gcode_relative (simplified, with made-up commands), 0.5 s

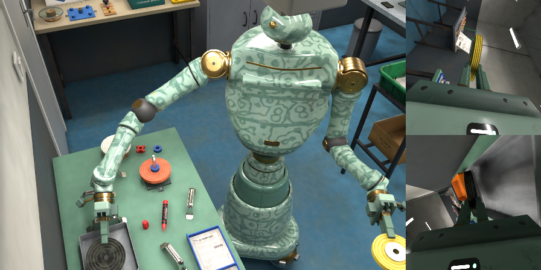R 618 -534 92, 84 22 -49, -48 -13 -87, 13. L 552 347 203, 100 4 0, 0 0 100, 13. Base. Camera 1245 -122 1220, -72 -10 -69, -14 99 0

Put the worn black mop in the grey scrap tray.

T1 G91 G1 X-4.1 Y-0.8 Z-27.8 A-1.6 B7.0 C0.1 S23.6
T2 G91 G1 X0.0 Y0.0 Z0.0 A0.0 B0.0 C0.0 S0.4
